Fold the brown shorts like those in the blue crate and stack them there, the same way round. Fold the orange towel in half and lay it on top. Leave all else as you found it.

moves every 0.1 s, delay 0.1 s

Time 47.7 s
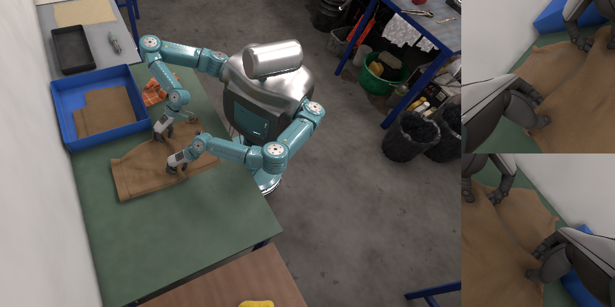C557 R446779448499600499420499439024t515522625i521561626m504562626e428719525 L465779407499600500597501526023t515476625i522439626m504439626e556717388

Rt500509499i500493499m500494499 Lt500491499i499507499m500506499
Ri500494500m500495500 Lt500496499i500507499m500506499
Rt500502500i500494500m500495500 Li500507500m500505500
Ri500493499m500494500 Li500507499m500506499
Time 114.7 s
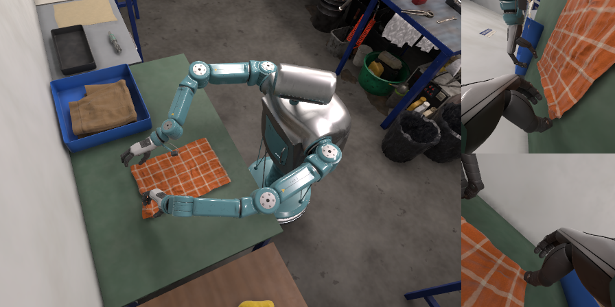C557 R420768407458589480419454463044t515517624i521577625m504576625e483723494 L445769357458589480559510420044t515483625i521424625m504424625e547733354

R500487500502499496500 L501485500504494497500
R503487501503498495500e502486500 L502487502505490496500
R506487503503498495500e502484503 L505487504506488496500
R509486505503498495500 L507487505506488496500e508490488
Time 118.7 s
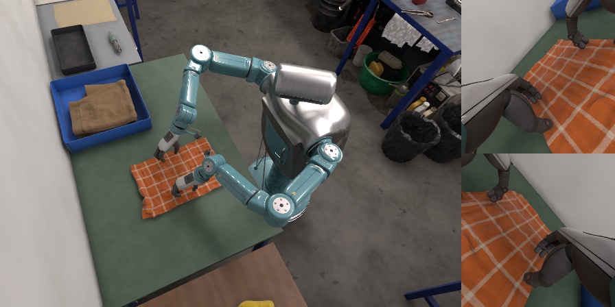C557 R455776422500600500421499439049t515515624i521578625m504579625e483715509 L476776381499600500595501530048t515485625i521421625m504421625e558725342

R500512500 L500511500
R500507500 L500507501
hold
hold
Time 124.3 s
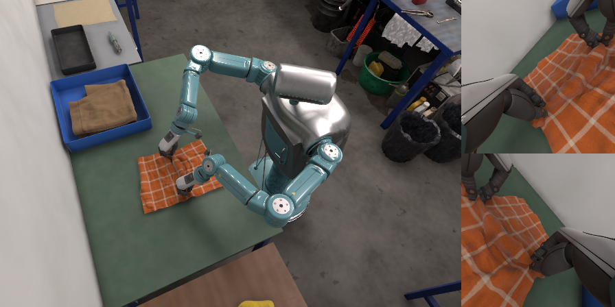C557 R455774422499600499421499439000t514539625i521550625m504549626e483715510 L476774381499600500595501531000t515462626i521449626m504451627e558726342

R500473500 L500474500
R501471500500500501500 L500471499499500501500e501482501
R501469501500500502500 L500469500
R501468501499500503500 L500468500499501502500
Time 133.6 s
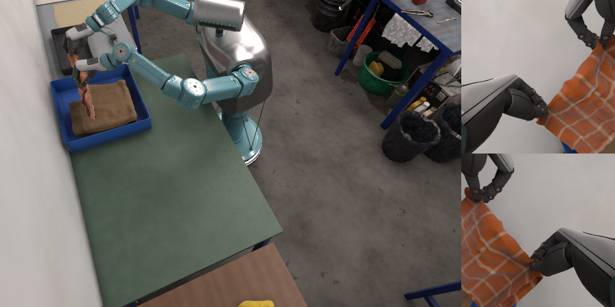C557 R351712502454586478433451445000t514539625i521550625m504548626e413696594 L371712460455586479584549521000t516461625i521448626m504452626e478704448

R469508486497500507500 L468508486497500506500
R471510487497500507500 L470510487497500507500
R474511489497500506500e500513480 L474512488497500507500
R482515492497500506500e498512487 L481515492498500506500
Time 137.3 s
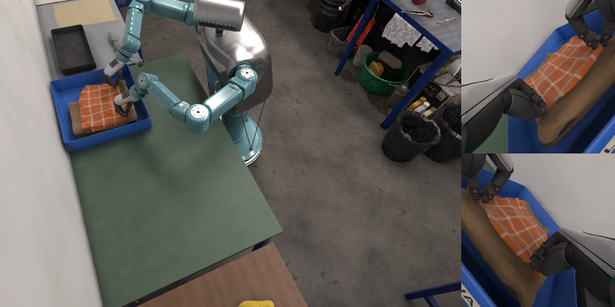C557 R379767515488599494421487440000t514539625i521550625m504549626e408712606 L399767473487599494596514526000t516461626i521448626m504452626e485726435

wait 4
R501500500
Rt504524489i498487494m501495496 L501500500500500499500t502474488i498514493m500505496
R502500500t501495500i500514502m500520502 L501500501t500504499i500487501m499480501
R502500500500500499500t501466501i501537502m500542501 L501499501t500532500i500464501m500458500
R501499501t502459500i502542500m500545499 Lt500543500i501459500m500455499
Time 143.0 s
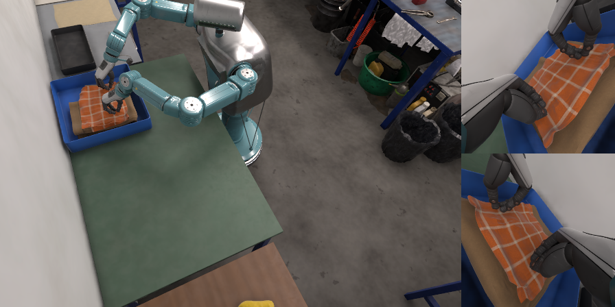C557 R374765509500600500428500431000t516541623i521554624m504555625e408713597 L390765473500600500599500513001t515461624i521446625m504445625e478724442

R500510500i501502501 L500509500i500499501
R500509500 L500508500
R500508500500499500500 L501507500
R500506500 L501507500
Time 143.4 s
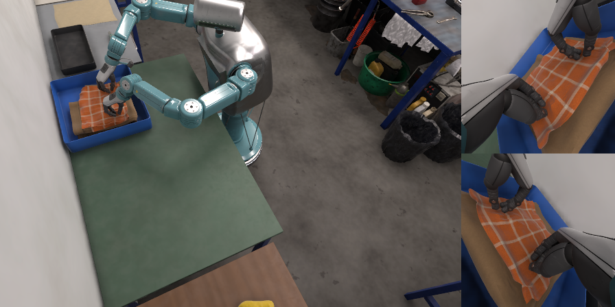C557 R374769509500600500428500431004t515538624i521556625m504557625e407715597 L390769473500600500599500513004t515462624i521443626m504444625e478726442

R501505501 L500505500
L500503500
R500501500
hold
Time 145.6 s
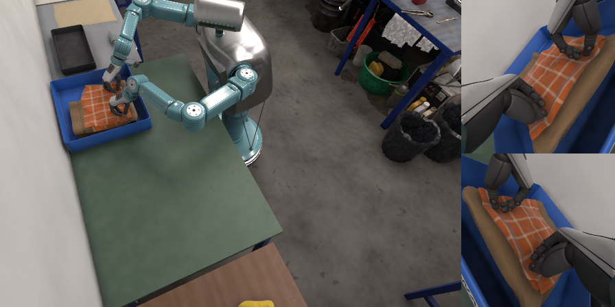C557 R380771511500600500428500430004t515537624i521556625m504557625e407715601 L395771476500600500599500513004t515462624i521443626m504444625e481727439

R504500502 L505500502
R505500503 L505500502e503496498
R506500503 L506500502
R506500503 L507499503t500501500
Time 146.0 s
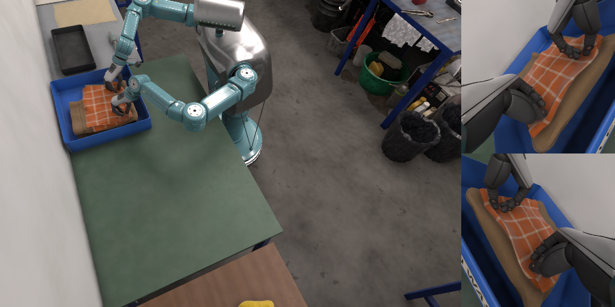C557 R382771512500600500428500430004t515537624i521556625m504557625e407715602 L397771477500600500599500513004t515462624i521443626m504444625e482727438

R506500502t501500500 L507500503
R506499502 L507499502t500501501
R506498502t501499500 L507499502
R505498503 L506498502
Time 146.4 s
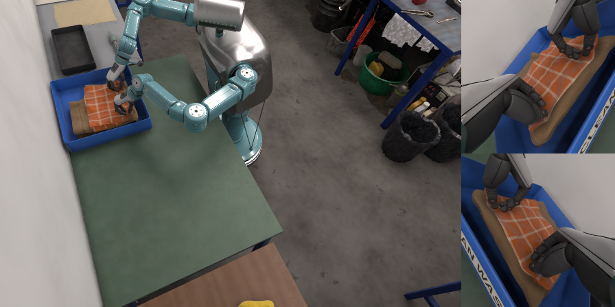C557 R384771513500600500429500430004t515538624i521556625m504557625e407714603 L400771478500600500599500513004t515463624i521443626m504444625e483726437

R504498502 L505498502
R504498502 L504499502
hold
hold
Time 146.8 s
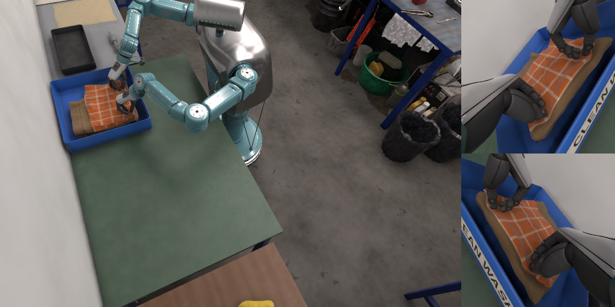C557 R386770514500600500429500430005t515537624i521556625m504557625e408714604 L402770479500600500599500513004t515463625i521443626m504444625e484726436

L500500500
Lt500501499
R500499500 L500499500
R500494500e501494500 L500494500
R500488500e502490501 L500487500
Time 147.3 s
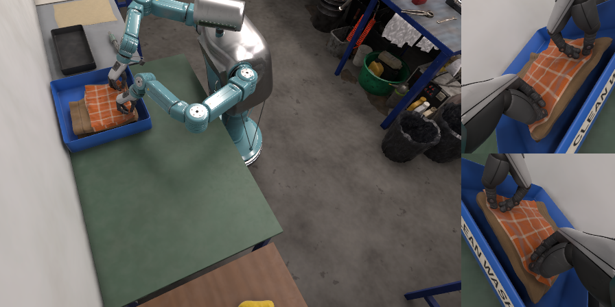C557 R386770514500600500429500430005t516537624i521556625m504557625e408714604 L402770479500600500599500513004t515463624i521443626m504444625e484726436

R499483499 L499482500
R499480499 L498479499
R497478499500501500500 L497478498t500499500
R495477499 L496478497
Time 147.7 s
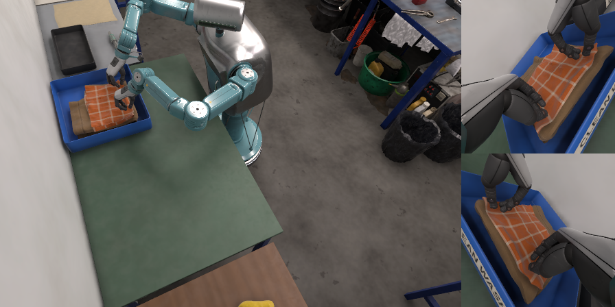C557 R386762514500600500428500430005t516537624i521556625m504557625e408710604 L402762478500600500599500513005t515463624i521443626m504444625e484723436

R493478498500501500500 L494478496
R491480498 L492480495500499500500
R490483498 L492483494
R491487498 L493487495
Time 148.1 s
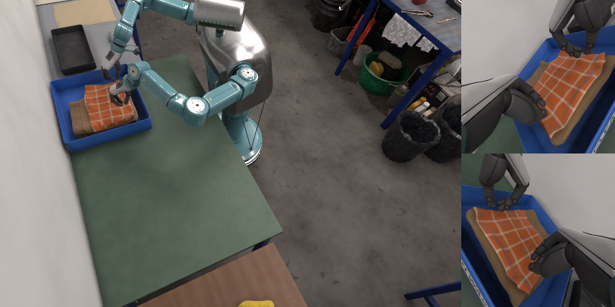C557 R383753513500600500427500431005t516537624i521556625m504557625e409707603 L399753476500600500599500514004t515463624i521443626m504444625e483719438

R495492499500501500500 L496492497
hold
hold
hold
R501496502t500494500i500506500m500506500 L502496499500499500500t500507500i500494499m500494500
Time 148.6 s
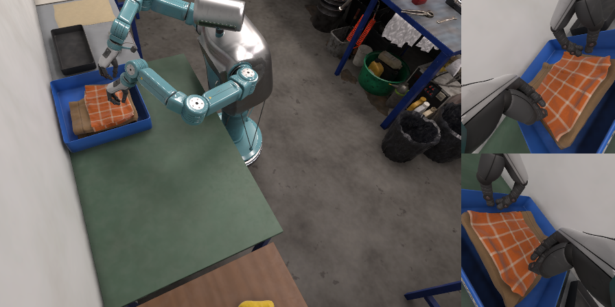C557 R381750513500600500427500432005t516537624i521556625m504557625e409706602 L398750475500600500599500514004t515463624i521443626m504444625e482717439

R503492504t500489500i500512500m500511500 L505492499t500512500i500488499m500488500e503493498
R504488506500501500500t500484500i500517500m500516500e503491505 L508488499500499500500t500517501i500483500m500486500e505490497
R504487507t500482500i500518500m500518500 L509487498500498500500t500518500i500482500m500485500
R505485507500502500500t500481500i500518500m500518500 L510485498t500519500i500482500m500483500
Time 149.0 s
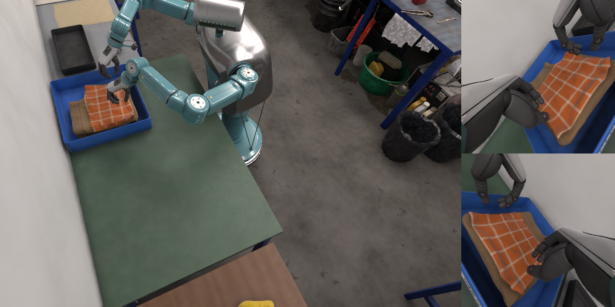C557 R382748514500600500427500432024t516528624i521567625m504567625e410704604 L400748475500600500599500515025t515473624i521433625m504434625e483715438

R506485508t500481500i500518500m500518500 L510485498500498500500t500519500i500482500m500482500
R506483509500501500500t500481500i500518500m500518500 L511483498t500519500i500482500m500480500
R506483510500502500500t500481500i500518500m500518500 L512482498500498500500t500516501i500482500m500480500
R506482510500502500500t500484499i500516499m500517500 L512481497500498500500t500517498i500484499m500481500
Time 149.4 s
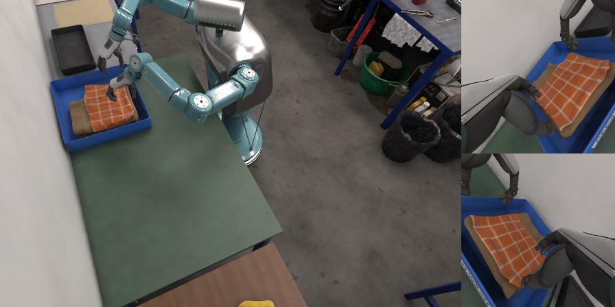C557 R384741518500600500425500434069t515505625i521589626m504589625e411701607 L404741474500600500598500518069t515495625i521410625m504412625e486712437

R506481509t500489498 L512481497500498500500
R506481510500502500500i500505499 L512482497500498499500
R506481510 L513481497500498499500
R507481510501502500500 L513481497500498500500
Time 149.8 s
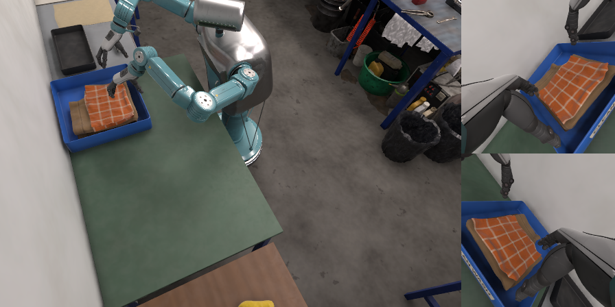C557 R386733522500600500423500436096t515489623i522605624m504605626e413698610 L409733473500600500598500521096t515511623i521394624m504394625e488708435

R507482509e506489505 L512482497500498500500t500501500
R506483509500502500500e506490506 L511483498500498500500
R505484509e505492505 L510484499500498500500
R504485508500501500500e505493506 L510485498
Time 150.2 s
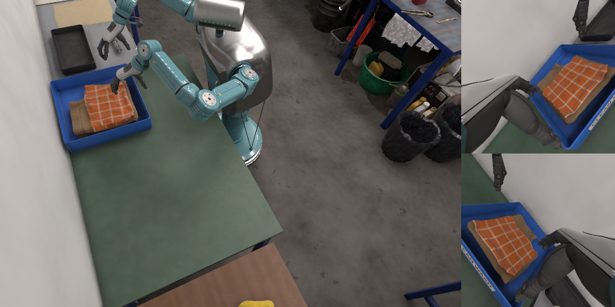C557 R389726526500600500422500438096t515488623i522605625m504606626e415694613 L414725472500600500597500523096t515513623i521394624m504394625e491704435

R504486507500501499500 L509486497500499500500
R504487506 L508488498500499500500
R504490505500501500500 L506490499
L503494499500499499500
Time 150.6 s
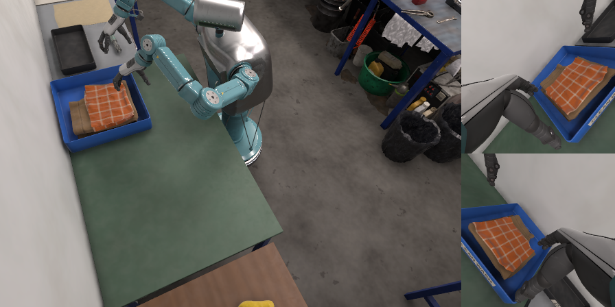C557 R391719529500600500421500439096t515488623i522605625m504606626e417691615 L418720471499600500597500525096t515512623i521394624m504394625e493702434

R501498501 Le502495501
hold
hold
hold
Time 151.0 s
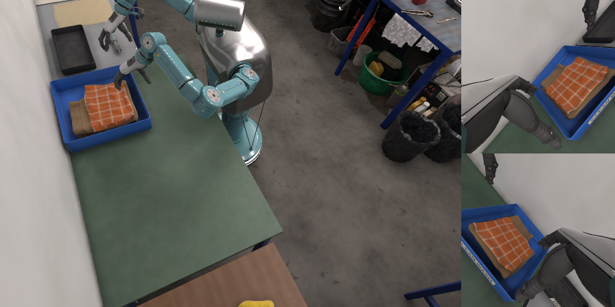C557 R391718530500600500421500439096t515488623i522605625m504606626e417690615 L419718471500600500596500526096t515512623i521394624m504394625e494700435

L500500500
hold
hold
hold
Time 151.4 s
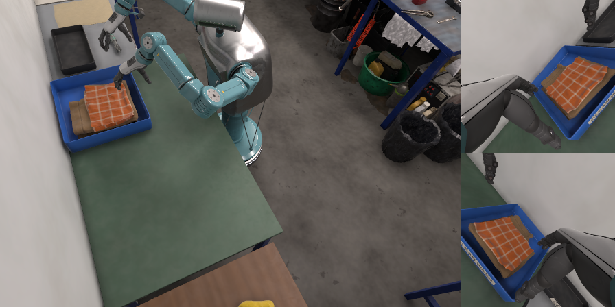C557 R391718530500600500421500439096t515488623i522605625m504606626e417690615 L419718471500600500596500526096t515512623i521394624m504394625e494700435

hold
hold
hold
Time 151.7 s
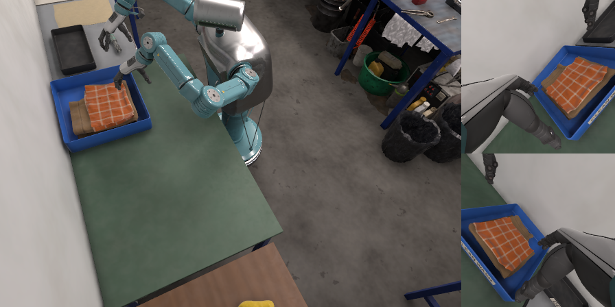C557 R391718530500600500421500439096t515488623i522605625m504606626e417690615 L419718471500600500596500526096t515512623i521394624m504394625e494700435

hold
hold
hold
hold
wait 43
done
